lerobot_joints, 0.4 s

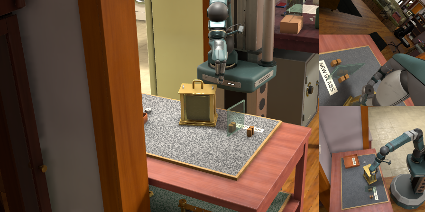R joints -30 18 82 45 -1, 571 314 188, -3 -3 -100, 86 51 -4, 10, tips 16 29 124, 15 64 125, 7 45 63. Torso joints 479. Base. Camera 2008 1218 897, -69 -58 -43, -62 78 -5
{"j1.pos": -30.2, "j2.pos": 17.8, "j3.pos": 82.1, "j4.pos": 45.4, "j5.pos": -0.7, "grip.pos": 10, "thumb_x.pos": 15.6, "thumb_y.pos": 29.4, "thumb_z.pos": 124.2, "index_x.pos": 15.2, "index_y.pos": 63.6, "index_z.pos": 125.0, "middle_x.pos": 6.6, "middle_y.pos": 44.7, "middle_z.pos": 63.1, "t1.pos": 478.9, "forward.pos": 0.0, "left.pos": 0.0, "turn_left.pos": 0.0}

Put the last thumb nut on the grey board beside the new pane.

{"j1.pos": -39.3, "j2.pos": 22.8, "j3.pos": 80.7, "j4.pos": 42.0, "j5.pos": -1.6, "grip.pos": 0, "thumb_x.pos": 16.4, "thumb_y.pos": 39.3, "thumb_z.pos": 121.7, "index_x.pos": 16.7, "index_y.pos": 53.9, "index_z.pos": 122.1, "middle_x.pos": 6.6, "middle_y.pos": 44.8, "middle_z.pos": 63.1, "t1.pos": 478.9, "forward.pos": 0.0, "left.pos": 0.0, "turn_left.pos": 0.0}
